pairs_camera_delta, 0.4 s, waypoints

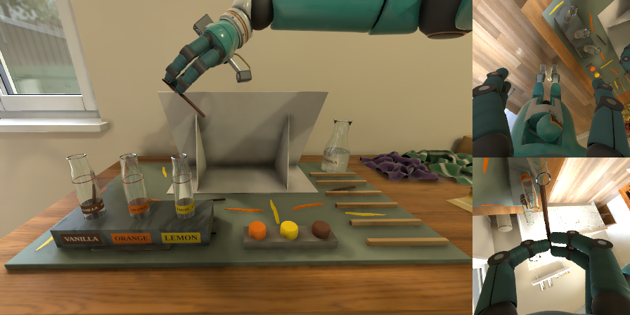R -107 -116 312, -64 74 -21, 40 8 -91, 0, tips 0 -10 129, 12 6 130, -12 6 130. L -223 -182 95, -1 93 36, 70 -26 67, 126, tips 0 75 145, 12 -74 147, -12 -74 147. Base. Head -46 21. Camera 293, 0 -93 -36

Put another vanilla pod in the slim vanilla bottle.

R: position x=-157 y=+34 z=-17 rotation rx=-1.1 ry=-15.3 rz=+21.7 thumb thumb_x=+0 thumb_y=+3 thumb_z=-2 index index_x=+0 index_y=-4 index_z=-3 middle middle_x=+0 middle_y=-2 middle_z=-1 | L: position x=+0 y=+0 z=+0 | base forward=+0 left=+0 turn_left=+0.0 | head pan=+0.1 tilt=-0.1
